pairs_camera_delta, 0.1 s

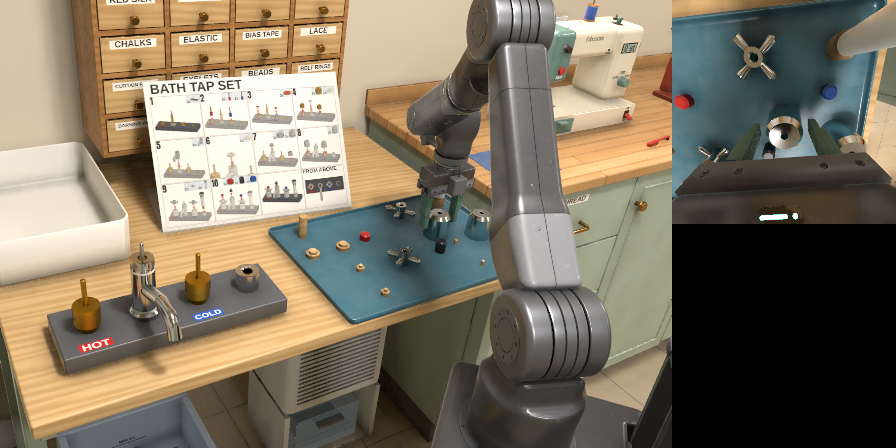R 216 -12 1466, -10 86 51, 85 -19 49, 67. Camera 760, 9 -86 -51

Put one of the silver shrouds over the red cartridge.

position x=+0 y=+0 z=+0 rotation rx=+0.2 ry=+0.2 rz=-0.3 grip=-40
